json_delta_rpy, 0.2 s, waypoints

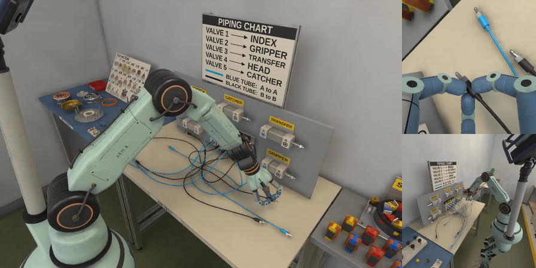R 538 -295 69, 25 -49 -83, -36 75 -55, 10, tips 0 -12 131, 13 5 132, -11 5 132. Base. Camera -125 -561 799, 61 58 -55, 69 -72 0

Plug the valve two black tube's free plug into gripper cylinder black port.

{"arm": {"position": {"x": 1.8, "y": 9.9, "z": 11.6}, "rotation": {"roll": 0.3, "pitch": -0.4, "yaw": 9.2}, "grip": 0.00, "thumb": {"thumb_x": 0.0, "thumb_y": 0.1, "thumb_z": -0.3}, "index": {"index_x": -6.0, "index_y": -1.1, "index_z": -4.0}, "middle": {"middle_x": 5.9, "middle_y": -1.0, "middle_z": -3.9}}, "base": {"forward": 0.2, "left": 0.0, "turn_left": 0.0}}
